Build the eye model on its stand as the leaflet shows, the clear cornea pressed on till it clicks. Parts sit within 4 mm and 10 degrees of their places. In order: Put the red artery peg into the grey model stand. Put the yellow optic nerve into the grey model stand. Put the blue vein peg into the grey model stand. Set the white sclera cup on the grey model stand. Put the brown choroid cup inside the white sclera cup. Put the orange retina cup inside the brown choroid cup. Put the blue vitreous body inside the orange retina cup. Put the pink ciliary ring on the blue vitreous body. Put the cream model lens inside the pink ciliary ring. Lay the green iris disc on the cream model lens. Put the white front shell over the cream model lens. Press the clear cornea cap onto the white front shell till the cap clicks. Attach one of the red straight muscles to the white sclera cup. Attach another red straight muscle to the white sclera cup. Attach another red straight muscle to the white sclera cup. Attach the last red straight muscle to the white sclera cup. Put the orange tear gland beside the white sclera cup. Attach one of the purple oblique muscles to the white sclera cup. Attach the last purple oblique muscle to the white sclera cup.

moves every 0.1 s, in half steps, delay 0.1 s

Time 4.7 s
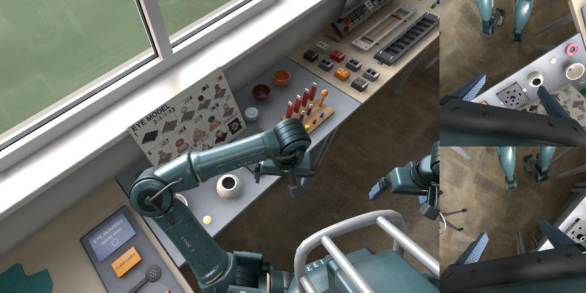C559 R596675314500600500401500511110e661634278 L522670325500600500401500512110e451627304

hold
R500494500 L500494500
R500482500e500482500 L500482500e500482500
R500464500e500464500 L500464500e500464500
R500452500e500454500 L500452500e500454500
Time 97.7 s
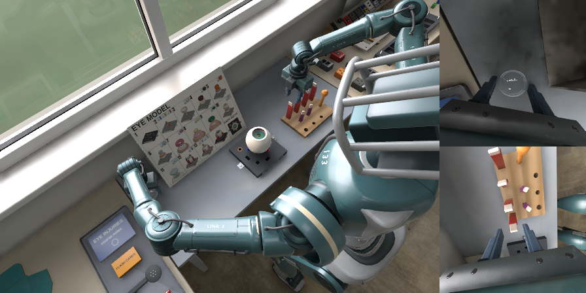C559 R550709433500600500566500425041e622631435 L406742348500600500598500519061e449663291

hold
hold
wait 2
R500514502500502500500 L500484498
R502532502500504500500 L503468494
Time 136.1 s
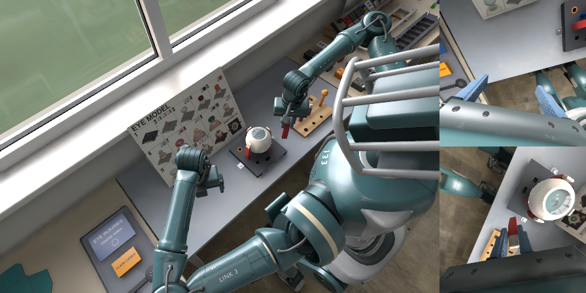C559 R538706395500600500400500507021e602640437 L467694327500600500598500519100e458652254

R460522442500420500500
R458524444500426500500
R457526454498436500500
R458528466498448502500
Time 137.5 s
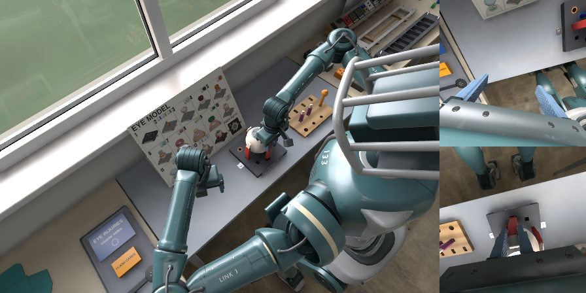C559 R523716380501600500424501435021e578648430 L467694327500600500598500519100e458652254

R500510500
R500512500
R500512500
R500512500
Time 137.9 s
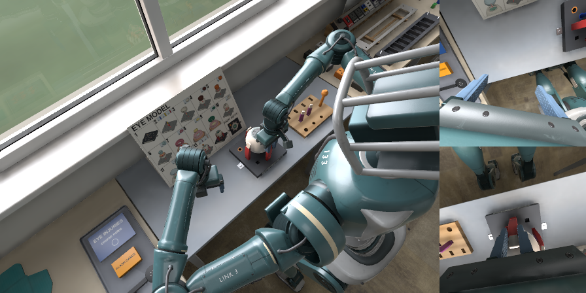C559 R523718380501600500424501435021e578649430 L467694327500600500598500519100e458652254

R500510500
R500512500e498498498
hold
R500504500
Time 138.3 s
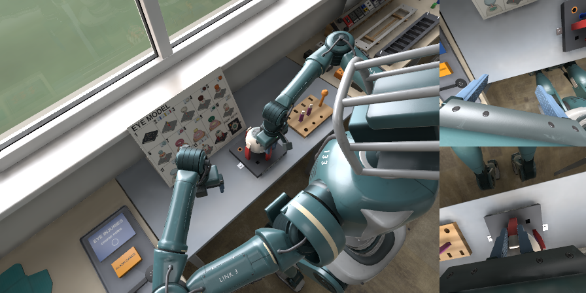C559 R523721380501600500424501435021e577650430 L467694327500600500598500519100e458652254

hold
hold
R500500500500500500511
hold
hold
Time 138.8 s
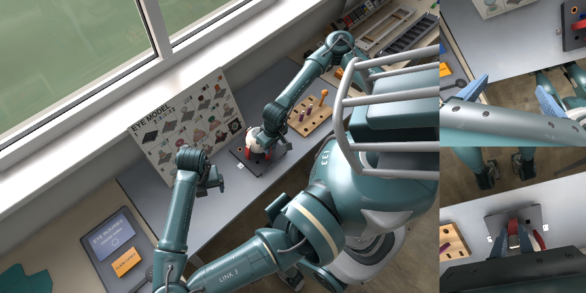C559 R523721380501600500424501435027e577650430 L467694327500600500598500519100e458652254

hold
R500498500
R500486500
R500468500
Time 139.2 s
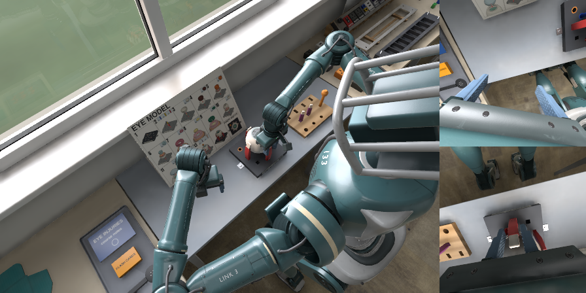C559 R523721380501600500424501435032e577650430 L467694327500600500598500519100e458652254

R500448502
R503436506500502500514
R518442520500512500500
R538454538500526500500
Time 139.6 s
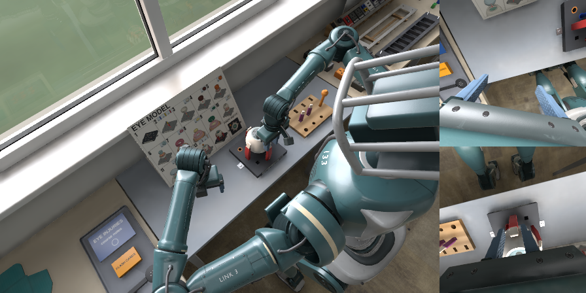C559 R524711381501600500424501435038e579645430 L467694327500600500598500519100e458652254

R560470562500544500500
R574484579500560498500
R579492585500570498500e617492527
R579496583500576498500
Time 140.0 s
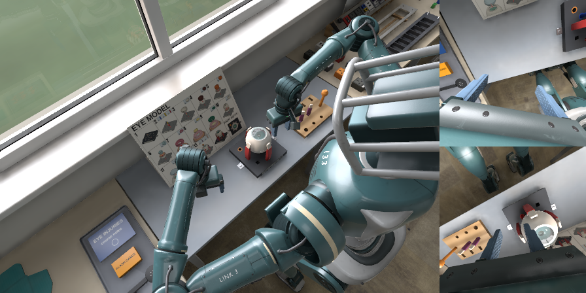C559 R535704392500600500408500460046e596642436 L467694327500600500598500519100e458652254

R574496577500576500500
R572498573502576498500
R567496572502574498500
R567496572500576498500
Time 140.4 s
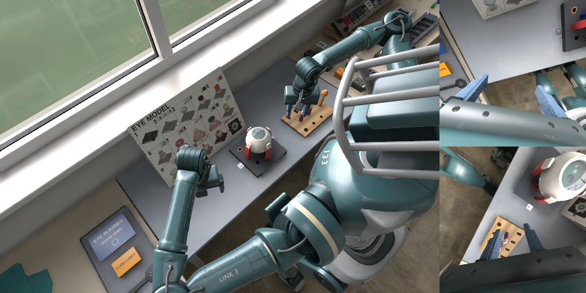C559 R551703409500600499401500514046e620642438 L467694327500600500598500519100e458652254

R569496571500576498500e593510481
R569496571502574498500e588512477
R572496575502574500500e586518471
R572498579502574500500e577524470
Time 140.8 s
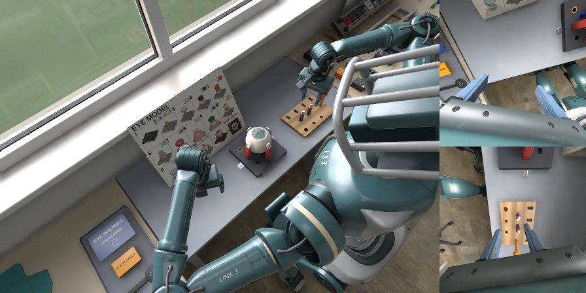C559 R566702424500600499424501565046e640645435 L467694327500600500598500519100e458652254

R576506581500570498500e571528469
R572514577500562498500e559524470
R558528561502548498500
R541536544502534500500
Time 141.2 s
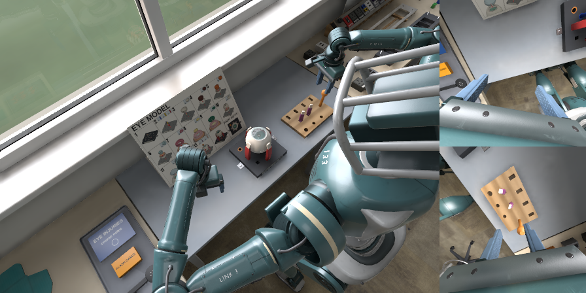C559 R581704440500600499465501593046e656650428 L467694327500600500598500519100e458652254

R522536524500518500500
R509528509500508500500
R500516502
hold
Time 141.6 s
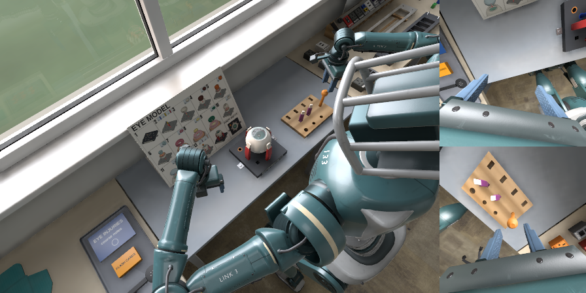C559 R587710447500600499481501598046e660653426 L467694327500600500598500519100e458652254

hold
R500500500
R500502500
R500512498
R498522498502500500500
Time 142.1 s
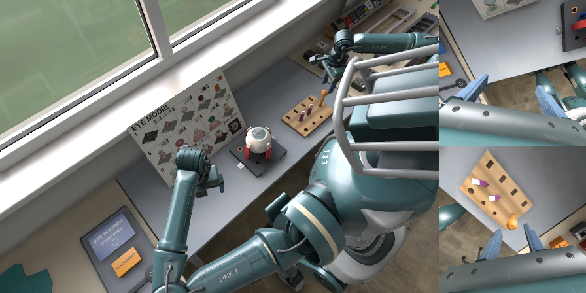C559 R587712447500600500481500598046e660654426 L467694327500600500598500519100e458652254

R498532498
R500538498
R500532500
R500522500
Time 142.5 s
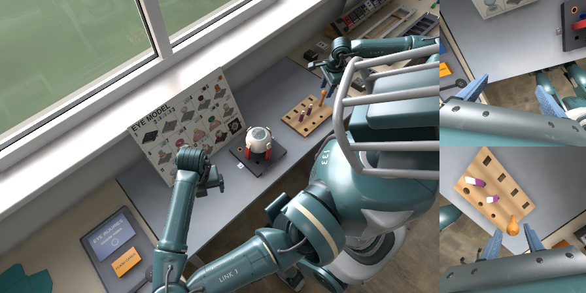C559 R587719446500600500481500598046e659655426 L467694327500600500598500519100e458652254

R500510500
hold
hold
R500500500500500500470
hold
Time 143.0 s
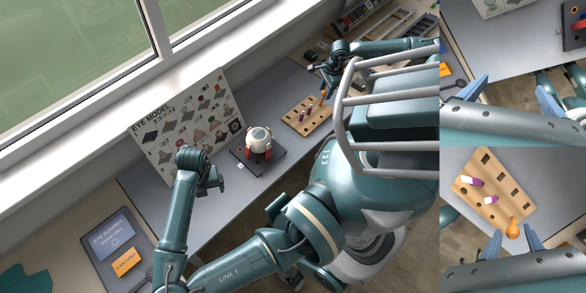C559 R587721446500600500481500598046e659655426 L467694327500600500598500519100e458652254

hold
hold
hold
hold
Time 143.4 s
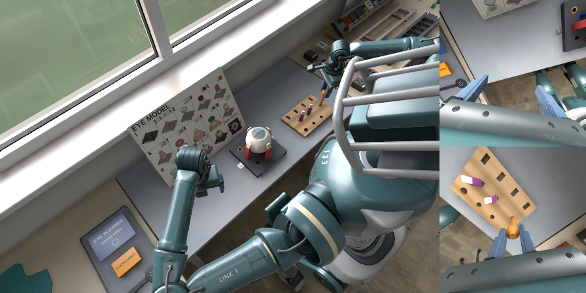C559 R587721446500600500481500598026e659655426 L467694327500600500598500519100e458652254

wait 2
R500488500
R500474500
R500458500
R496448498
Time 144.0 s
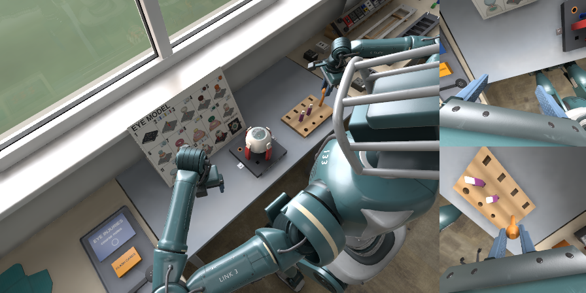C559 R587717446500600500481500598026e659655426 L467694327500600500598500519100e458652254

R481430492500502500500
R460414482500504500500e468466517
R435412468498504498500
R415420458498506498500
